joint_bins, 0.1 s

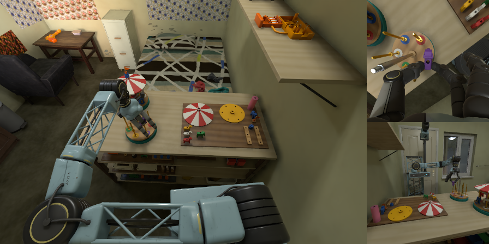R joints -92 87 -96 104 79 84 127, 586 400 198, 17 -16 -97, -76 -65 -3, 12, tips 0 -19 175, 30 94 176, 0 17 178, -30 94 176. Torso joints 535. Camera 15 198 899, 61 -5 -79, -8 -100 0

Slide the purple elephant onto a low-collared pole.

127 131 132 130 132 123 128 1 128 128 128 128 128 128 128 128 128 128 128 128 129
